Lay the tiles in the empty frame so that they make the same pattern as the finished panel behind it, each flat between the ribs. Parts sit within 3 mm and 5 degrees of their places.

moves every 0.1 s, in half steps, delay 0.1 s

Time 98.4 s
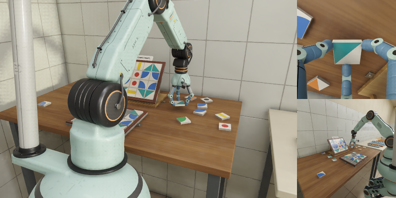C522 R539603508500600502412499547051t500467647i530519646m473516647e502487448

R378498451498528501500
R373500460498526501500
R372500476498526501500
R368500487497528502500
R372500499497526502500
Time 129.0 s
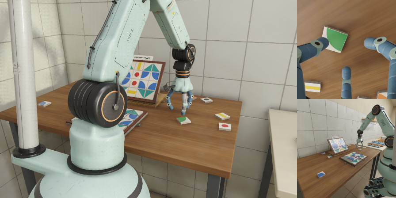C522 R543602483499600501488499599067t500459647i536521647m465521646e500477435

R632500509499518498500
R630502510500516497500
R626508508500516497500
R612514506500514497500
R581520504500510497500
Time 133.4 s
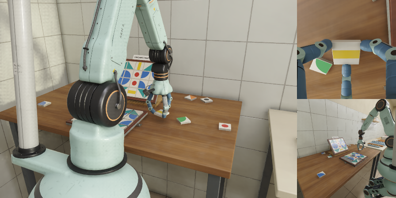C522 R513602475502600501471499596051t500465647i529517647m473516646e489470428

R375500484498482501500
R372500483498482501500
R372500483500480503500
R375500484500480503500
R372500483500482503500
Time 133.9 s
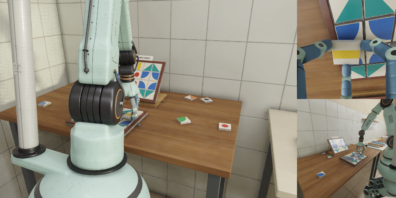C522 R479602470501600501454500589051t500465647i529517647m473516646e479466422

R378500484500484503500
R389500486500484503500
R417500490500488503500
R452500496500492503500
R476500498
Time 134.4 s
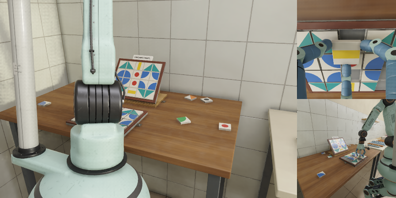C522 R451602466501600501442500581051t500465647i529517647m473516646e471466422

R490500500
R496500501
R498500501498500501500
hold
hold
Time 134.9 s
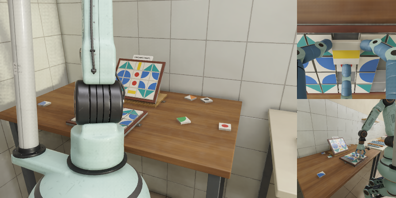C522 R449602466500600500441500581051t500465647i529517647m473516646e470466423

R500512500
R498524501
R498522501
R500512500
R502506499
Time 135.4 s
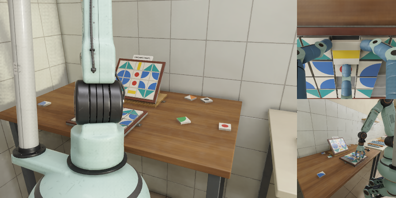C522 R449606466500600500441500581051t500465647i529517647m473516646e469468427

R500502500
hold
hold
Rt500504499i495496499m504498499
Rt500501500i498499500m501499500
Rt500499500i501501500m499501500
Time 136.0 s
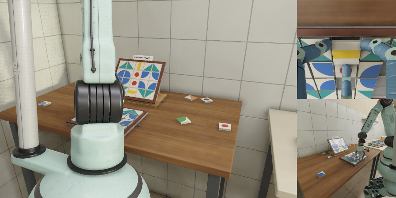C522 R449606466500600500441500581051t500465647i529517647m473516646e469468427

Rt500497500i503501500m497502500
Rt500495500i504502500m496502500
Rt500495500i506503500m493504500
Ri504502500
hold
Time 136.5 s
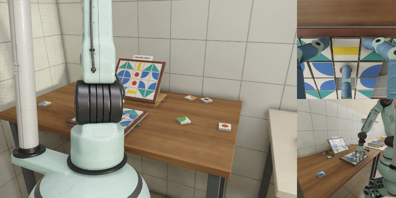C522 R449606466500600500441500581063t500459647i534520647m467519646e469468427

hold
hold
R509486498
R524474499
R563478498500498500500
R602488496500496500500
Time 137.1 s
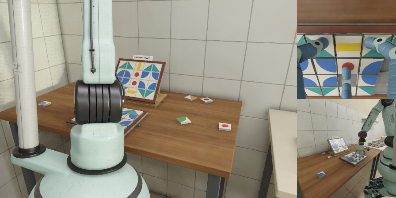C522 R451603466500600500441500581067t500458647i535521647m465521646e471467424

R625496496
R632498496500498497500
R631500494500496497500
R634500495
R635500496500496497500
